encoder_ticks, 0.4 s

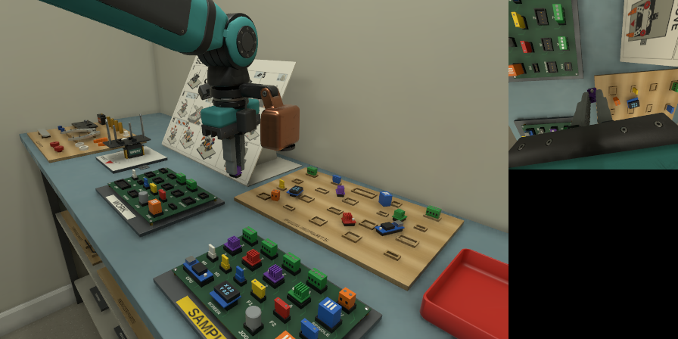R joints 5 2 106 0 69 89, 673 -51 86, 5 -1 -100, 100 -6 5, 12. Camera 216 -405 313, 77 52 -38, 56 -83 0
2102,2067,3251,2047,2836,3060,12

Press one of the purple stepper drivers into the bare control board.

1994,2042,3276,2048,2862,3247,0
